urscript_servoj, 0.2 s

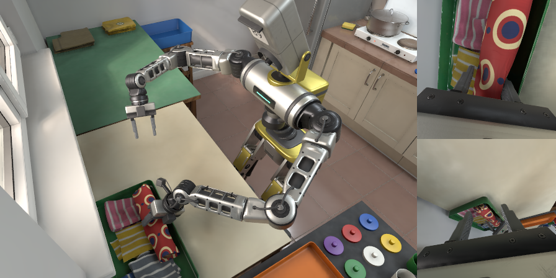R joints 73 60 -69 94 104 -72 -44, 495 -229 164, 16 52 -84, -96 28 -1, 60. L joints 67 26 -82 79 50 -53 143, 608 71 41, 54 -24 -80, -82 5 -57, 50. Torso joints 376. Base. Camera 668 553 919, -36 -60 -72, -86 51 0
servoj([1.2752, 1.0531, -1.2058, 1.6442, 1.8203, -1.2536, -0.7694]) # right
rq_move(117) # right
servoj([1.1747, 0.4589, -1.4295, 1.3796, 0.8689, -0.9185, 2.4963]) # left
rq_move(138) # left
set_torso([0.376])
set_base([0.000, 0.000, 0.0000])

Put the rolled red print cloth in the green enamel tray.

servoj([1.1811, 0.4801, -1.4220, 1.4200, 0.8688, -0.9404, 2.5071]) # left
